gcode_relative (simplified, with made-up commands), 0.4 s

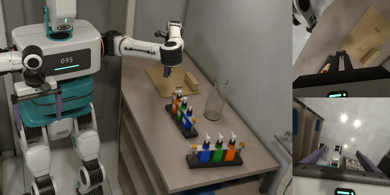R 332 -168 257, 0 0 -100, 0 -100 0, 128. L 81 547 145, -1 0 -100, -57 82 1, 16. Base. Camera 1310 -381 1088, -67 45 -58, 49 87 10

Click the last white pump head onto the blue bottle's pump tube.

T2 G91 G1 X69.1 Y-10.6 Z22.4 A0.2 B0.0 C-33.8 S10.0
